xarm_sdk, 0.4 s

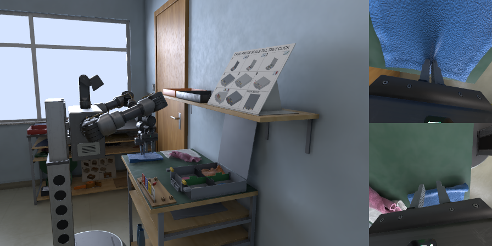R 441 -1 882, 0 0 -100, -100 6 0, 30. L 457 243 798, 0 0 -100, -100 6 0, 6. Base. Camera -53 -1699 1381, 40 90 -17, 92 -40 1
right.set_servo_cartesian([441.2, -1.3, 881.9, -179.7, 0.1, -93.6])
right.set_gripper_position(229)
left.set_servo_cartesian([457.1, 242.8, 798.2, 179.9, 0.0, -93.4])
left.set_gripper_position(48)
base.move(0.0, 0.0, 0.0)

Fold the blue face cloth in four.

right.set_servo_cartesian([442.0, -0.5, 882.1, -179.7, 0.3, -93.5])
left.set_servo_cartesian([457.9, 245.3, 796.1, 179.8, 0.1, -93.3])
left.set_gripper_position(59)
